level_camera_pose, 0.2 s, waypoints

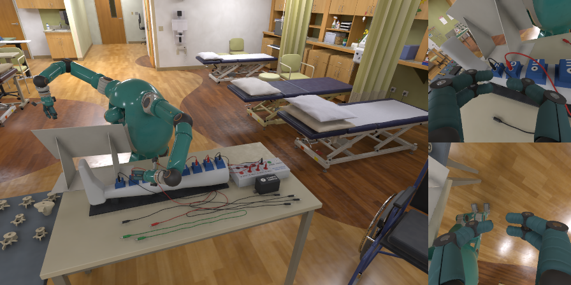R -998 653 1436, 2 100 0, -78 1 62, 19, tips 0 -18 130, 12 17 131, -12 18 130. L -334 699 928, -76 35 54, 64 47 60, 19, tips 0 19 129, 12 -18 130, -12 -18 130. Base. Camera 912, 1 49 87, 100 -2 0
R251663609502600500422501562019t500500500i500500500m500500500 L417675482424535554564547560019t500500500i500500500m500500500 B500500500

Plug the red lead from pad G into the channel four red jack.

R251663609502600500422502562019t500499500 L419676476430551550571558540020m500499500
